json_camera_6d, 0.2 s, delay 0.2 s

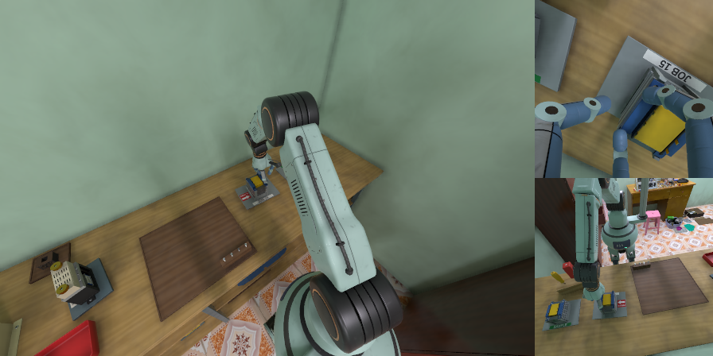R -12 -14 912, 14 61 78, -85 47 -22, 47, tips 0 -25 144, 32 13 146, -33 14 146. Base. Camera 768, 0 -68 -73
{"arm": {"position": [-0.012, -0.014, 0.912], "rotation": [0.504, 0.633, -0.587, -0.853, 0.472, -0.223], "gripper": 0.047, "thumb": [0.000, -0.025, 0.144], "index": [0.032, 0.013, 0.146], "middle": [-0.033, 0.014, 0.146]}, "base": [0.000, 0.000, 0.000]}

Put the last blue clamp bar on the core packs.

{"arm": {"position": [-0.010, -0.016, 0.912], "rotation": [0.504, 0.634, -0.587, -0.853, 0.471, -0.224], "gripper": 0.067, "thumb": [0.000, -0.041, 0.146], "index": [0.037, 0.020, 0.146], "middle": [-0.036, 0.019, 0.146]}, "base": [0.000, 0.000, 0.000]}
